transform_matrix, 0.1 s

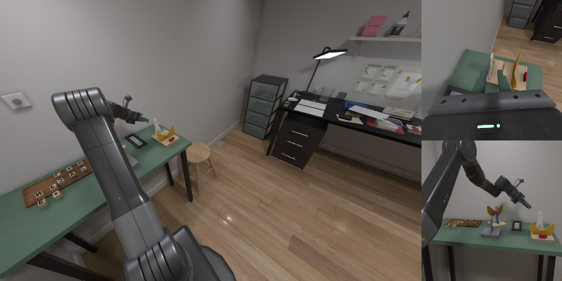R 771 -209 974, 33 -66 -67, -85 -51 8, 26. Base. Camera -100 -54 1425, 61 -49 -62, -62 -78 0
matrix: 0.399 -0.853 0.335 0.771 -0.543 -0.515 -0.663 -0.209 0.738 0.083 -0.669 0.974; gripper: 0.026
base: 0.000 0.000 0.000

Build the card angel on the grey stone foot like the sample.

matrix: 0.276 -0.923 0.267 0.785 -0.560 -0.380 -0.736 -0.230 0.781 0.054 -0.622 0.976
